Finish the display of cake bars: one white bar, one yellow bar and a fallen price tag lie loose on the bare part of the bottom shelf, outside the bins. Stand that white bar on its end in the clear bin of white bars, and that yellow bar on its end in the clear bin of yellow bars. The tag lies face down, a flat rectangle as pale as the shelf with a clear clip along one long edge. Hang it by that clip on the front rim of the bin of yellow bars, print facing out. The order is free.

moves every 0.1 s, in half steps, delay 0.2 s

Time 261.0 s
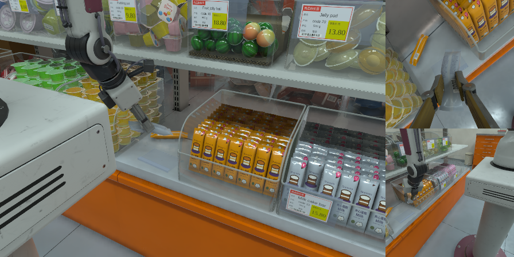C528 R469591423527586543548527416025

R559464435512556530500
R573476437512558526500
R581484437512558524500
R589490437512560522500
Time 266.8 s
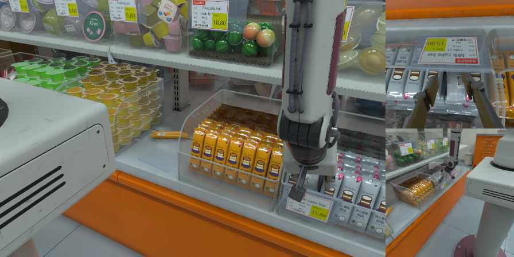C528 R573609384538580546410521538048

R430430447466460490500
R418446457462452488500
R408458473464448488500
R398472499466444486500
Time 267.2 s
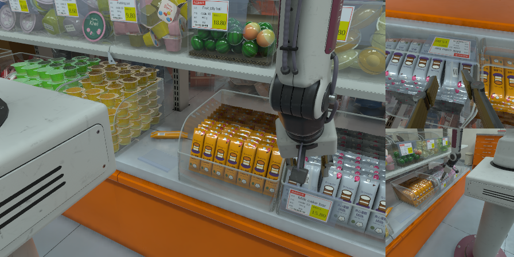C528 R563596375535585540407531518048

R392482519470442486500
R388490537474440486500
R386494545476440488500
R386498549478440488500
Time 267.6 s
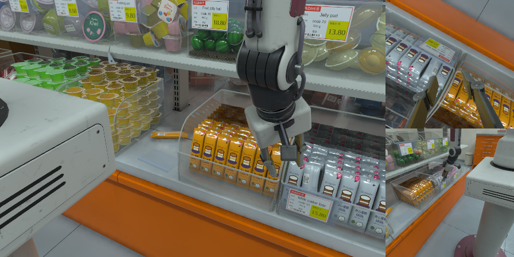C528 R545591375531589534410539480048

R386500551478440488500
R386502553480438486500
R385504555482438484500
R387506557484438484500
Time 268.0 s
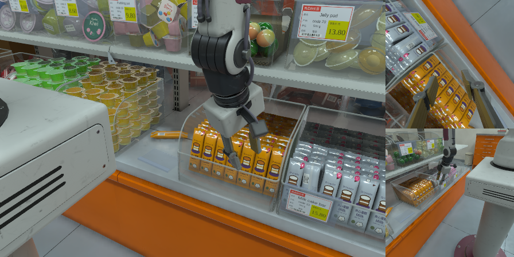C528 R525590384526591532428540444048

R389508559486438484500
R391510559488438484500
R391514559490438484500
R393516561490438482500
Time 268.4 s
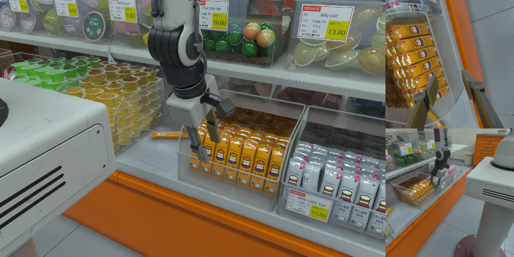C528 R505591394523592532458540418048

R395518565490438482540
R399520571490440480540
R405526575490440478540
R411532579490442474540
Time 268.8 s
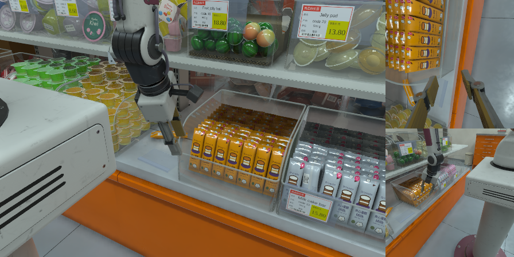C528 R487594405521591535496536407048

R419538581490442472528
R427542589490444468500
R435546595492444468500
R449550604494450468500
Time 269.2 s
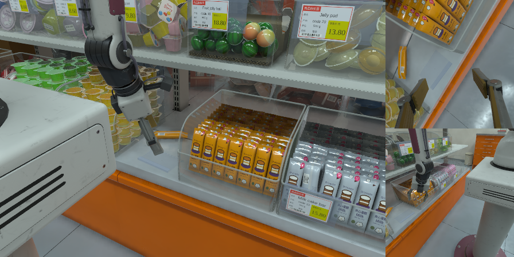C528 R472600419523590537534528410093

R467552612496454468500
R491552618498464470500
R509552620500472472500
R529548618502482476500
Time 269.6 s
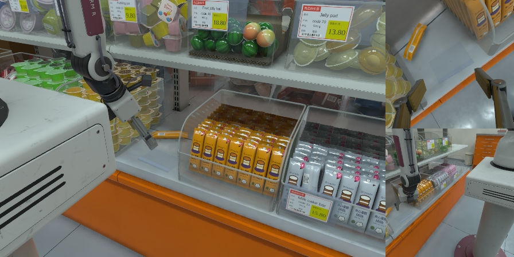C528 R464609438529587541564514424096

R541546616504486480500
R547542610506490482500
R545540602506492484500
R539532586506494486500
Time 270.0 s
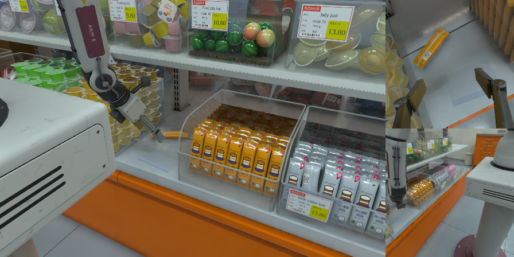C528 R468617458536582545573505432096

R531524570504494488500
R522514544504496492500
R512508522
R506502508
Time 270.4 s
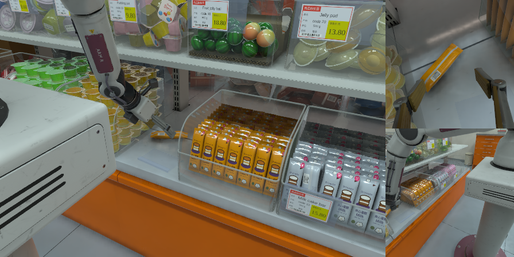C528 R474623473541578548576500435096

hold
hold
hold
hold
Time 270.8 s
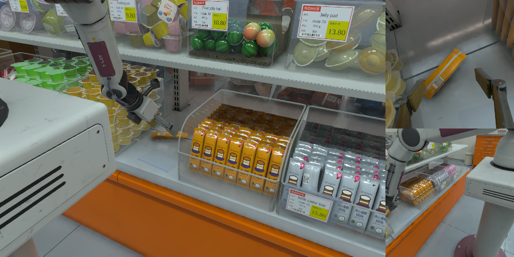C528 R475624474541577549576500435096

R514510514
R526520528
R534530538
R532532538
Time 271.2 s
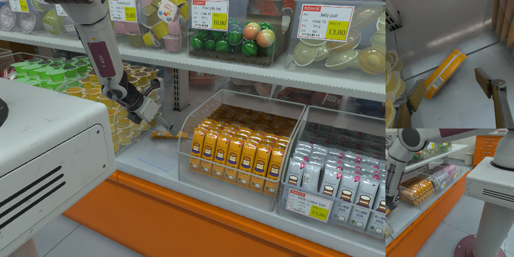C528 R476624476542577549576500435096

R528534532
R520534524
R512532516
R506522508
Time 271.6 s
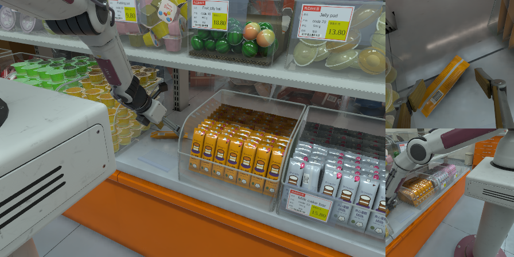C528 R481630482542577548576500435096

R502512504
hold
R500502500500500500460
R500500500500500500460
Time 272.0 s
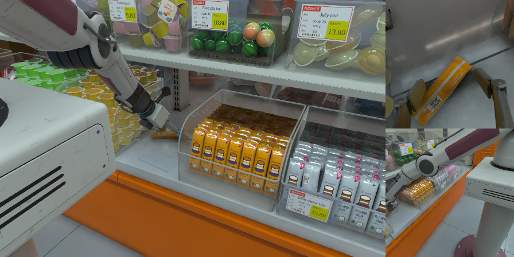C528 R482634483541577549576500435096

R500500500500500500460
R500500500500500500460
R500500500500500500490
R500500500500500500496
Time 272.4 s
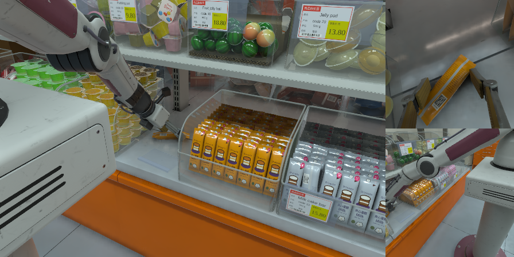C528 R482634483541577549576500435052

hold
hold
hold
hold
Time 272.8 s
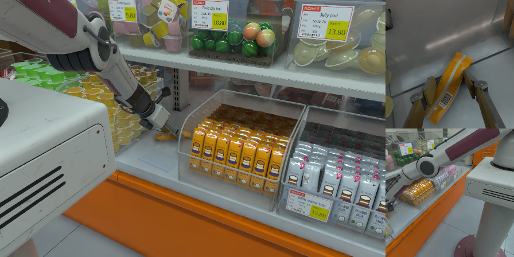C528 R482634483541577549576500435053

R498500498
R492500492
R482500484
R474500476
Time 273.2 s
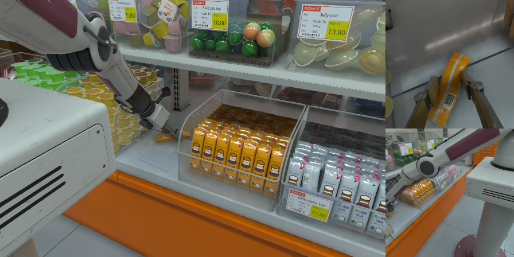C528 R482634483541577549576500435045

R470500472
R470500470
R472500472
R480500478
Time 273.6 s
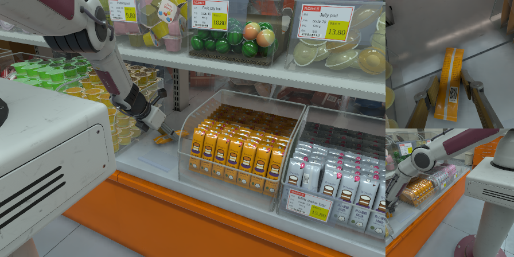C528 R478634479541577549576500435045

hold
hold
R500500500500500500480
hold
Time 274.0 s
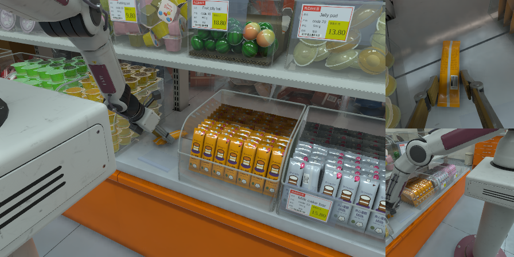C528 R475634476541577549576500435045

hold
hold
hold
hold
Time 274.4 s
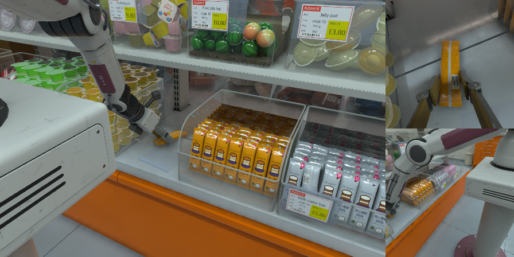C528 R475634476541577549576500435025

hold
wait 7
R494480488
R488460476
R482446460498496502500
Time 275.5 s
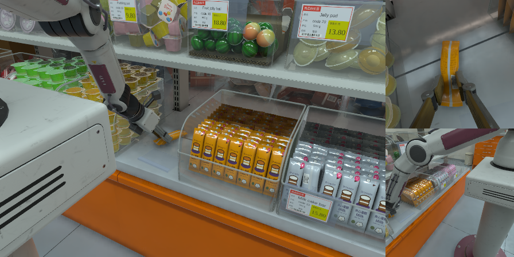C528 R475634476541577549576500435026

R479446444494494502500
R477446432492492504500
R473446420490492506500
R471446412490490506500
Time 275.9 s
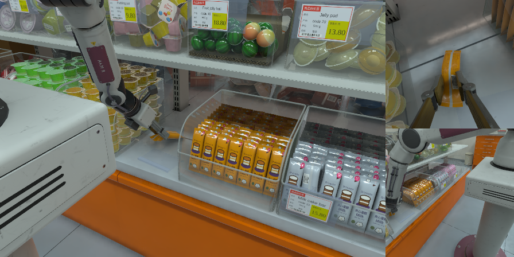C528 R472625468539578549578500437026

R469444404488488508500
R467442400488488508500
R471448410488490508500
R477460426490492506500
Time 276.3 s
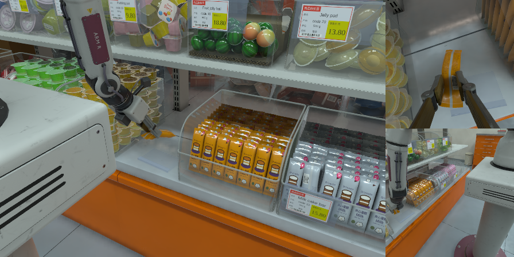C528 R466615453533582547582500443026

R486476454
hold
hold
R502500498
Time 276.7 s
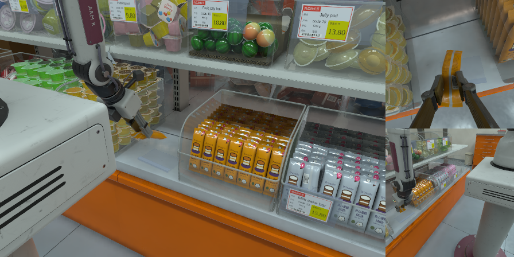C528 R462608442528585545585500447026

hold
R500500500500500500497
R500500500500500500496
R500500500500500500509
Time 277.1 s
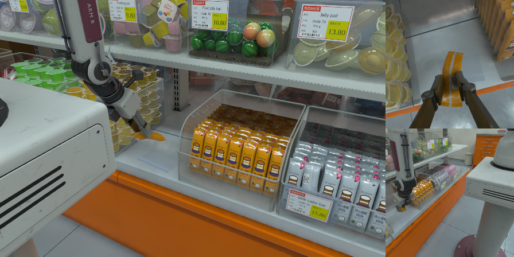C528 R462608441528585545585500447026

hold
hold
hold
hold
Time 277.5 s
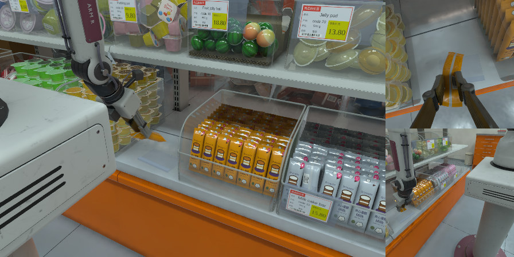C528 R462608441528585545585500447024

hold
hold
hold
hold
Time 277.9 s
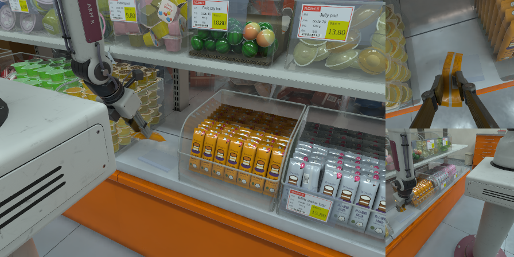C528 R462608441528585545585500447025

hold
hold
hold
hold
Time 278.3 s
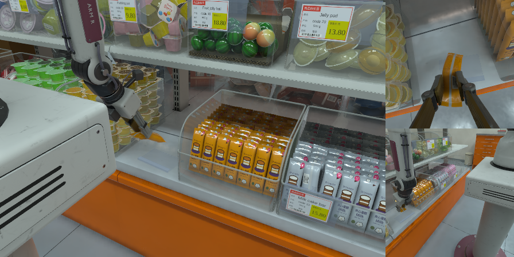C528 R462608441528585545585500447025

hold
hold
hold
hold
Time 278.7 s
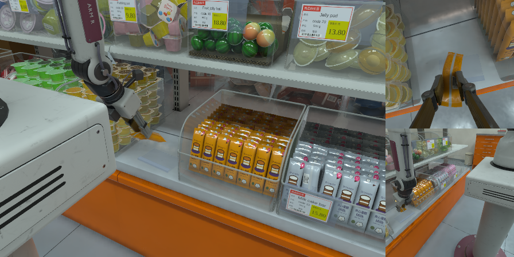C528 R462608441528585545585500447025

hold
hold
hold
hold
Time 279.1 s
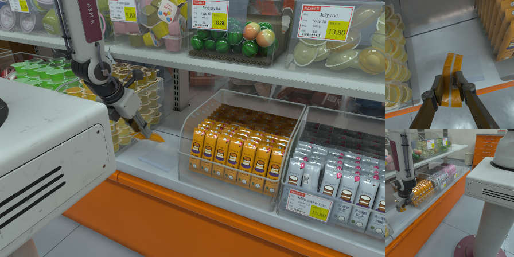C528 R462608441528585545585500447025

hold
hold
hold
hold
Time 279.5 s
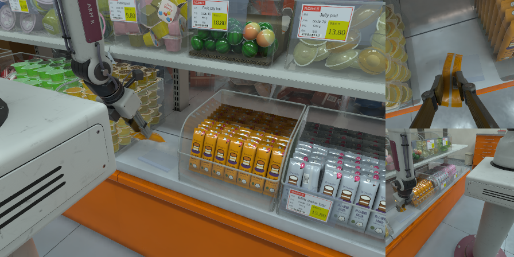C528 R462608441528585545585500447025

hold
hold
hold
hold
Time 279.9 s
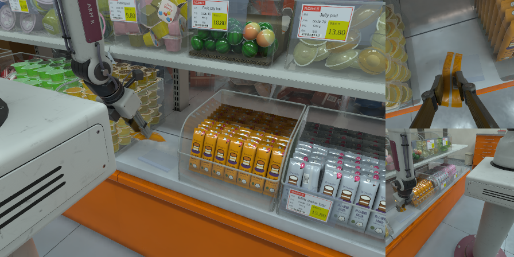C528 R462608441528585545585500447025

hold
hold
hold
hold
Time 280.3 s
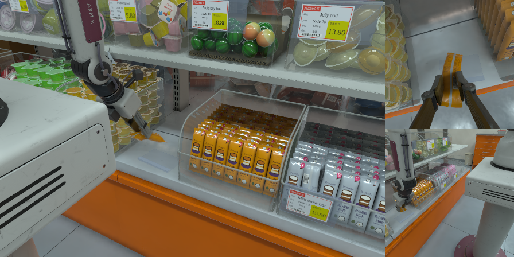C528 R462608441528585545585500447025

hold
hold
hold
hold
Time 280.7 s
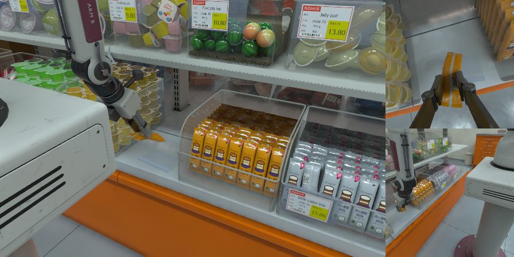C528 R462608441528585545585500447025

hold
hold
hold
hold
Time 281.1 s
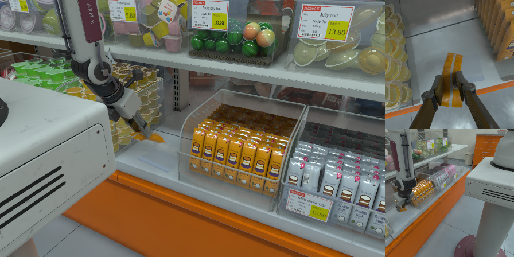C528 R462608441528585545585500447025

hold
hold
hold
hold
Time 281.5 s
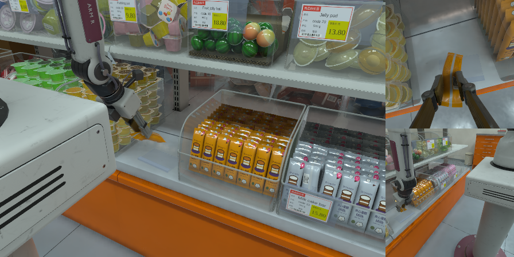C528 R462608441528585545585500447025

hold
hold
hold
hold
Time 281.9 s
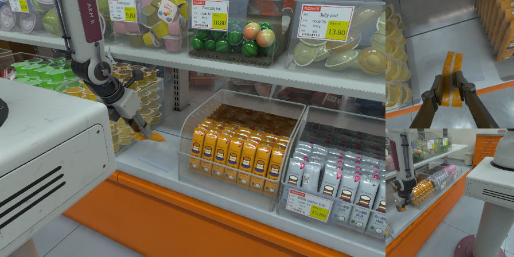C528 R462608441528585545585500447025

hold
hold
hold
hold
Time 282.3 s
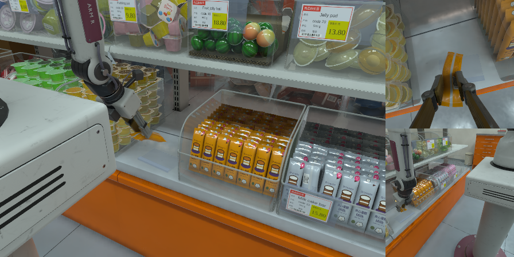C528 R462608441528585545585500447025

R502492492502508506500
R502484482506520512500
R504474468508534520500
R506468460510544526500
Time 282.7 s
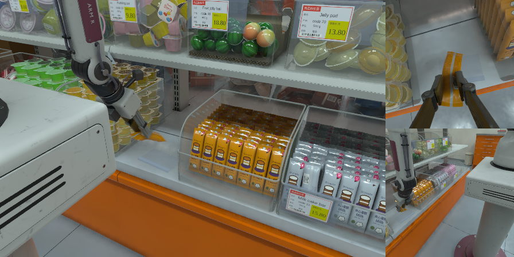C528 R463608441528585544583502445025

R508464454512552532500
R508462454512554534500
R506464452512554534500
R506464452512554534500
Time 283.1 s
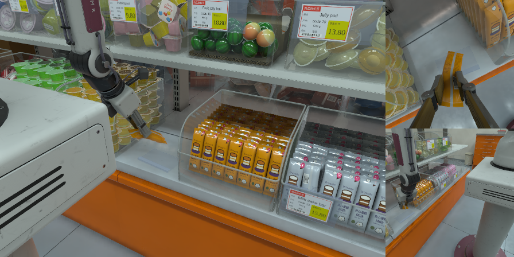C528 R464602434525587543564518425025

R508464452512556532500
R512464454512556532500
R518466456512556532500
R526468456512558530500
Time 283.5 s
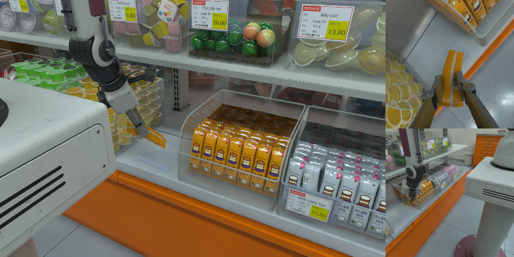C528 R465596425522588542531534411025

R530470460512558528500
R536474460512560526500
R542478464514560524500
R548480466514560522500
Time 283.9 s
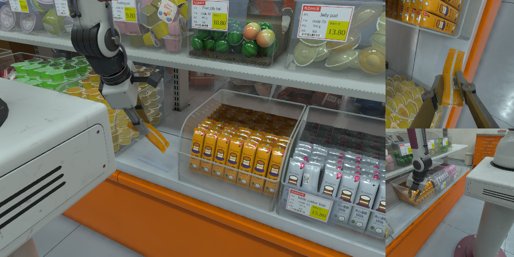C528 R469590418520589541492543410025

R548480468514560522500
R548480466512560522500
R550482468512560522500
R550482468512560522500
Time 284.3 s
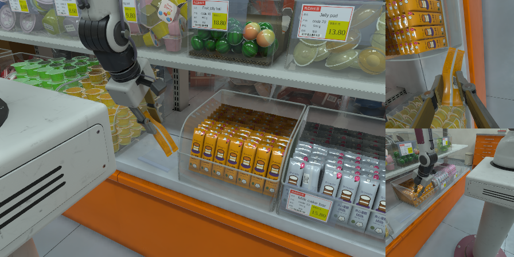C528 R477586412522589541455547424025

R552482472514560522500
R552484474514560520500
R554488483516560518500
R556492491516560518500
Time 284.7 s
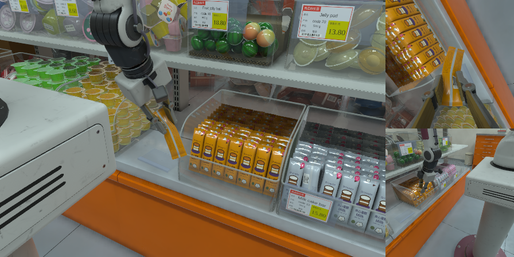C528 R486583406525589539425543450025

R558496499518560516500
R558498507520560516500
R558502511520560514500
R560504515520560512500
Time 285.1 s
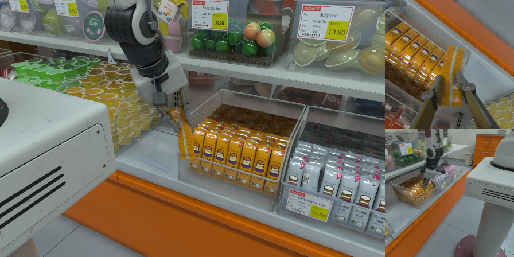C528 R496582405529588538408537485025

R558504519520560512500
R556504519520556510500
R546504514516548508500
R534504510512536506500
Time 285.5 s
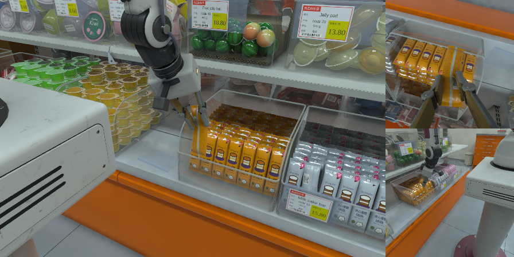C528 R506582408536586537407528523025

R520502506
R508500502504508502500
R502500500
hold
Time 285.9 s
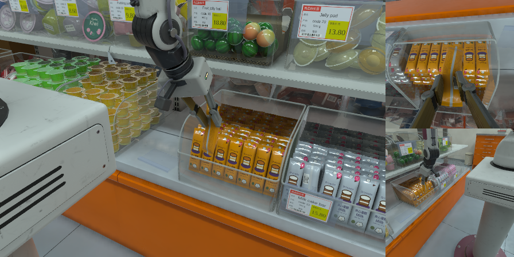C528 R512583409540585535413523543025

hold
hold
hold
hold
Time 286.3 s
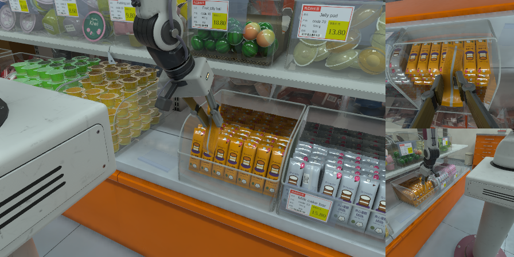C528 R512583409540585536413522543025

hold
hold
R508500510500494502500
R516504518500486506500
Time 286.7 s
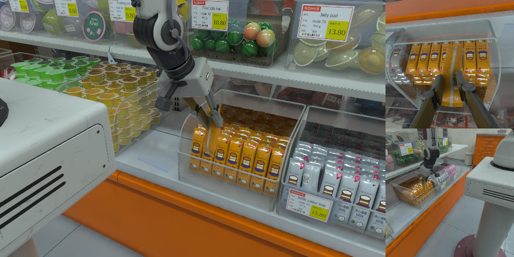C528 R512583409540585536413522543025

R526514530500478508500
R530530532500476508500
R524556528500482504500
R516578520502490502500
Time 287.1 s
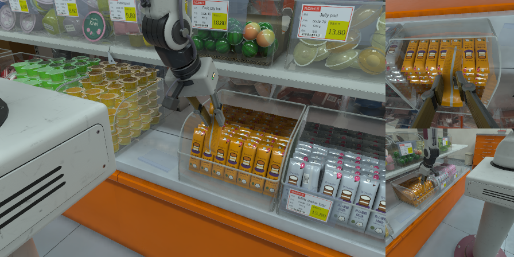C528 R515584413534586539409520536025

R508594514
R506596512
R506584510
R504570508
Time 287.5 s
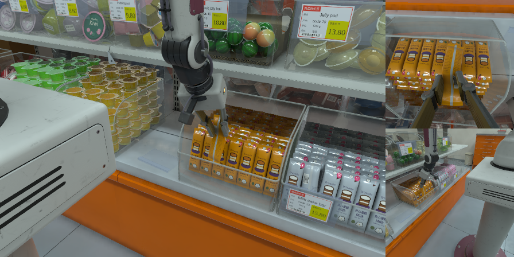C528 R518598417530586541406518530025

R504554506
R502542506
R502526504
R500512502502500500514
